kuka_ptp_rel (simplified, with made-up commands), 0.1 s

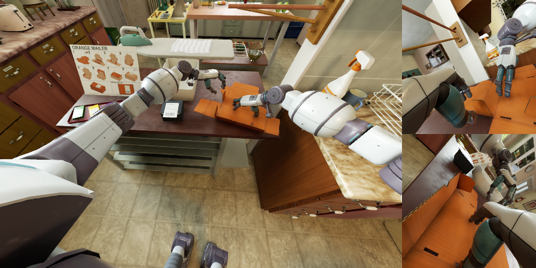R joints 88 35 -82 81 82 -39 -44, 833 -55 21, 33 -3 -94, 19 98 3, 119, tips 22 -13 151, 30 124 155, 6 130 155. L joints 72 33 -46 64 109 -47 -58, 906 141 90, 19 -47 -86, -52 69 -50, 37, tips 21 -29 153, 30 -86 154, 6 -87 154. Torso joints 490. Base. Head 18 55. Camera 174 21 624, 55 18 -82, 31 -95 0

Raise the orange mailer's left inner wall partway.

R: PTP_REL {A1 0.05, A2 0.05, A3 0.03, A4 0.05, A5 0.06, A6 -0.06, A7 0.00}
R: GRIP(105.2)
L: PTP_REL {A1 -0.93, A2 2.88, A3 -0.60, A4 3.21, A5 -0.96, A6 1.55, A7 1.78}
L: GRIP(37.4)
